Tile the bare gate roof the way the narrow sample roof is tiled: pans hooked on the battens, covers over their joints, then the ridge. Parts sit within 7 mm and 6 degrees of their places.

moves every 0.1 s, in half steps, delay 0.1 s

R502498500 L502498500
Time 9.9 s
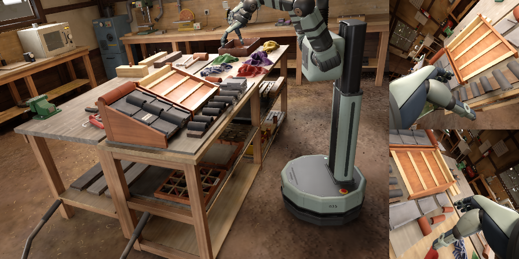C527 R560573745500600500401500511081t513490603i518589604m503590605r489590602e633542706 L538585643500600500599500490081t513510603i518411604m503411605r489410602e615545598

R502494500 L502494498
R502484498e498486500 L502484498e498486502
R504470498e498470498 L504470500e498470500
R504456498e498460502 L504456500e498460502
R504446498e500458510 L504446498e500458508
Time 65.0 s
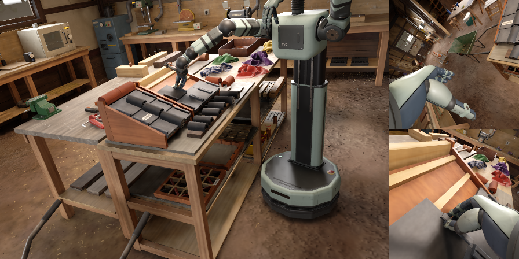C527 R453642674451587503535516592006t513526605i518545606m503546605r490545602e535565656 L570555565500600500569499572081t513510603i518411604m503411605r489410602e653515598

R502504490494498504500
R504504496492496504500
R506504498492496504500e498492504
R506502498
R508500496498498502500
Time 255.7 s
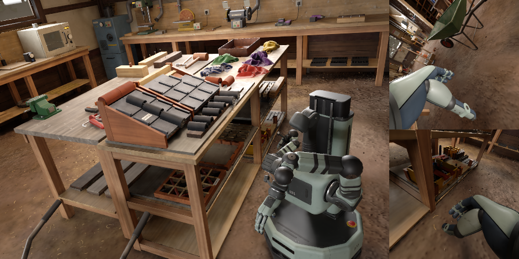C527 R618808737444582504532517593024t513521604i517557605m503558605r489558602e593786664 L538725467500600500579500562081t513510603i518411604m503411605r489410602e624684487

R502538500e500542500 L500540500e500542500
R502538500e500540500 L500540500e500542500
R500540500e500542500 L500542498e500542500
R500542498e500542500 L502542498e500542500
R500542498e500542500 L502542500e500542500
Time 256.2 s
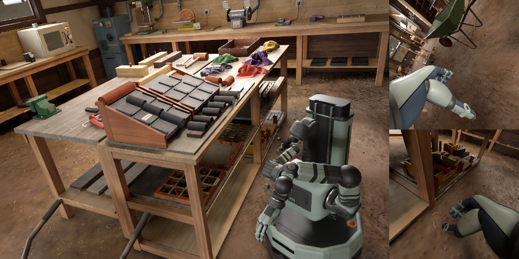C527 R618819737444582504532517593024t513521604i517557605m503558605r489558602e593797664 L538736467500600500579500562081t513510603i518411604m503411605r489410602e624695487

R500538500e500540502 L500538500e500540502
R500530500e498536504 L500532498e498538506
R500522500e498530504 L500524498e498534506
R500514500e498520502 L502518500e500522504
R500506500 Le500510500
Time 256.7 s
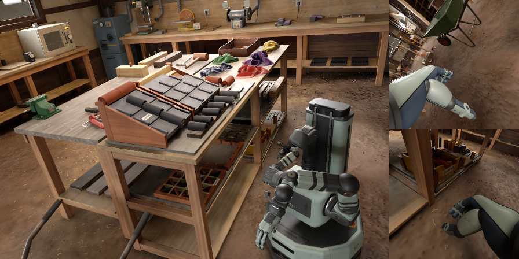C527 R618827737444582504532517593024t513521604i517557605m503558605r489558602e593807664 L538745467500600500579500562081t513510603i518411604m503411605r489410602e623706488

hold
L500502498
hold
hold
R498502500
R488504502
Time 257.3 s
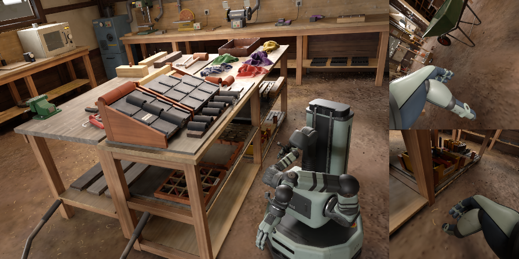C527 R618828737444582504532517593024t513521604i517557605m503558605r489558602e593808665 L538746467500600500579500562081t513510603i518411604m503411605r489410602e623707488

R474506503498500502500
R450512507496500502500
R428516510494500500500
R410520511494500500500
R402522509494502502500
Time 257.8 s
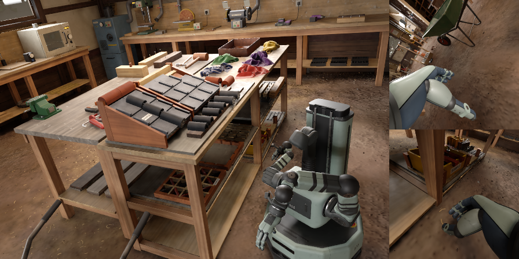C527 R605831739443582501532521593024t513521604i517557605m503558605r489558602e586811664 L538746467500600500579500562081t513510603i518411604m503411605r489410602e623707488

R398522509496502502500
R396520509496502500500
R396518509
R396518509498504500500
R396518507498504500500
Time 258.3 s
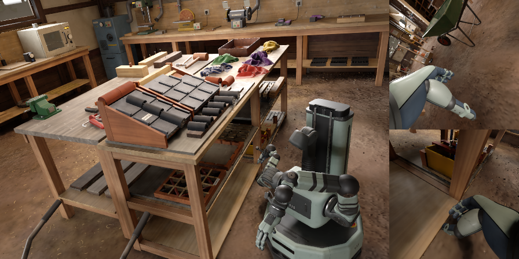C527 R578837741443582499534524591024t513521604i517557605m503558605r489558602e574819659 L538746467500600500579500562081t513510603i518411604m503411605r489410602e623707488

R394518507498504500500
R394518507500506500500
R396516507500506500500
R394516505500506498500
R394516505502506498500
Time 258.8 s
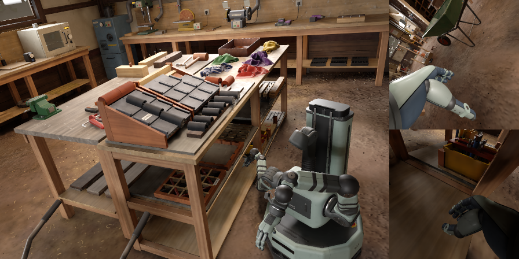C527 R549842743444583501539525589024t513521604i517557605m503558605r489558602e570825653 L538746467500600500579500562081t513510603i518411604m503411605r489410602e624707488

R396514505502508498500
R394514505502508498500
R394514503504508498500
R396514503504510498500
R402512503504510498500
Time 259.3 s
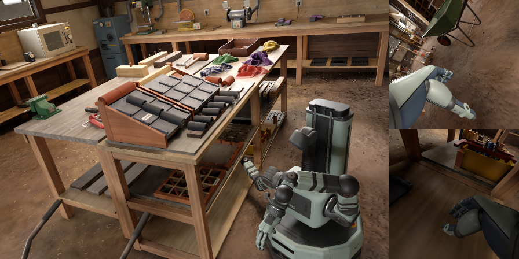C527 R521847744447584507546522586024t513521604i517557605m503558605r489558602e569824655 L538746467500600500579499562081t513510603i518411604m503411605r489410602e624707488

R414510502504510498500
R438508500504508498500
R462502501504504498500
R484500502502502500500
R496498500
